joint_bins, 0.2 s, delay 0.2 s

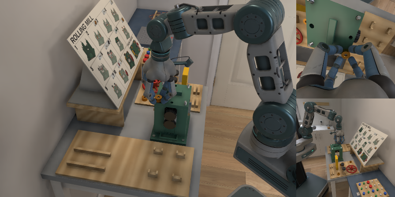R joints -89 74 18 99 -3 63 -83, 434 277 173, 0 3 -100, -19 98 3, 29, tips 0 -24 157, 24 0 157, 0 24 158, -24 0 157. Torso joints 593. Base. Camera -187 835 849, 60 -49 -63, -63 -77 0

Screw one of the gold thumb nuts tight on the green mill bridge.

136 118 125 132 131 129 37 36 128 131 129 124 128 128 128 123 128 132 128 128 128 128 128 128
